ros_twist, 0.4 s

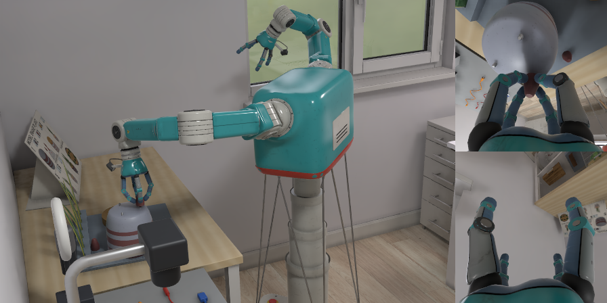R 329 -278 434, 64 1 -76, 53 72 46, 126, tips 0 -73 123, 72 0 123, 0 72 123, -72 0 123. L 341 554 168, -20 14 -97, 69 -68 -24, 20, tips 0 16 122, 16 0 123, 0 -17 123, -17 0 123. Base. Camera -674 1853 920, 44 -82 -35, -89 -46 -5

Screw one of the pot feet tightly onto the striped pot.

right_twist: {linear: {x: 0.000, y: 0.000, z: 0.000}, angular: {x: 0.00, y: 0.00, z: 0.00}}
right_gripper: {position: 0.126}
right_thumb: {thumb_x: 0.000, thumb_y: 0.000, thumb_z: 0.000}
right_index: {index_x: 0.000, index_y: 0.000, index_z: 0.000}
right_middle: {middle_x: 0.000, middle_y: 0.000, middle_z: 0.000}
right_ring: {ring_x: 0.000, ring_y: 0.000, ring_z: 0.000}
left_twist: {linear: {x: -0.004, y: 0.002, z: -0.006}, angular: {x: 0.00, y: 0.00, z: 0.00}}
left_gripper: {position: 0.005}
left_thumb: {thumb_x: 0.000, thumb_y: 0.000, thumb_z: 0.000}
left_index: {index_x: 0.000, index_y: 0.000, index_z: 0.000}
left_middle: {middle_x: 0.000, middle_y: 0.000, middle_z: 0.000}
left_ring: {ring_x: 0.000, ring_y: 0.000, ring_z: 0.000}
cmd_vel: {linear: {x: 0.000, y: 0.000}, angular: {z: 0.000}}
